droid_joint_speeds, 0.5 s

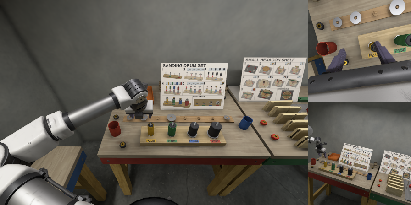R joints -74 94 82 128 101 81 -56, 693 60 166, 39 0 -92, 0 -100 0, 71. Torso joints 674. Base. Head 0 41. Camera 254 0 633, 75 0 -66, 0 -100 0

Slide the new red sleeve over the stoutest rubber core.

[-0.32, -0.08, -0.03, -0.33, -0.10, -0.07, 0.68, 0.35, 0.001, 0.000, 0.000, 0.000, 0.00, 0.00]
